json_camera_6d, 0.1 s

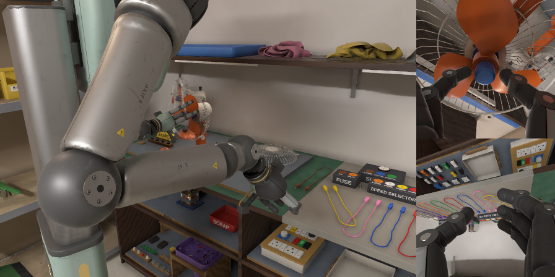R 199 171 815, 55 60 58, -56 -25 79, 29, tips 0 -24 145, 23 23 147, 0 22 147, -23 23 147. L -113 -94 1411, 63 -27 73, -60 42 68, 36, tips 0 27 144, 23 -97 134, 0 -26 147, -23 -101 131. Base. Camera 1369, -2 -95 -31
{"right": {"position": [0.199, 0.171, 0.815], "rotation": [-0.618, 0.759, -0.205, -0.563, -0.245, 0.789], "gripper": 0.029, "thumb": [0.000, -0.024, 0.145], "index": [0.023, 0.023, 0.147], "middle": [0.000, 0.022, 0.147], "ring": [-0.023, 0.023, 0.147]}, "left": {"position": [-0.113, -0.094, 1.411], "rotation": [0.487, 0.868, -0.097, -0.604, 0.415, 0.680], "gripper": 0.036, "thumb": [0.000, 0.027, 0.144], "index": [0.023, -0.097, 0.134], "middle": [0.000, -0.026, 0.147], "ring": [-0.023, -0.101, 0.131]}, "base": [0.000, 0.000, 0.000]}

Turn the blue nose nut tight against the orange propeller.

{"right": {"position": [0.199, 0.171, 0.814], "rotation": [-0.618, 0.759, -0.205, -0.563, -0.245, 0.789], "gripper": 0.030, "thumb": [0.000, -0.024, 0.145], "index": [0.023, 0.023, 0.147], "middle": [0.000, 0.022, 0.146], "ring": [-0.023, 0.023, 0.146]}, "left": {"position": [-0.113, -0.095, 1.410], "rotation": [0.723, 0.549, -0.419, -0.283, 0.789, 0.545], "gripper": 0.037, "thumb": [0.000, 0.028, 0.145], "index": [0.023, -0.101, 0.131], "middle": [0.000, -0.026, 0.146], "ring": [-0.023, -0.103, 0.129]}, "base": [0.000, 0.000, 0.000]}
